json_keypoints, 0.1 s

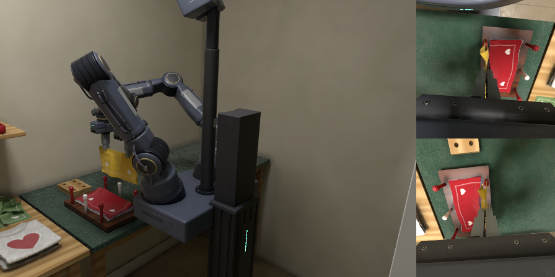R 456 123 254, 0 0 -100, 0 -100 0, 2. L 295 120 256, 0 0 -100, 0 100 0, 2. Base. Camera -721 878 680, 60 -76 -27, -78 -63 4
{"right": {"points": [456.3, 123.3, 373.5, 456.2, 134.1, 253.5, 456.1, 112.3, 253.5]}, "left": {"points": [294.5, 119.8, 376.3, 294.6, 131.2, 256.4, 294.6, 109.4, 256.3]}, "base": [0.0, 0.0, 0.000]}

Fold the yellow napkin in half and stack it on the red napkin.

{"right": {"points": [454.8, 126.2, 373.8, 455.5, 135.8, 253.8, 455.6, 115.5, 253.9]}, "left": {"points": [293.7, 121.6, 376.1, 293.7, 131.9, 256.2, 293.7, 111.9, 256.1]}, "base": [0.0, -0.1, 0.000]}
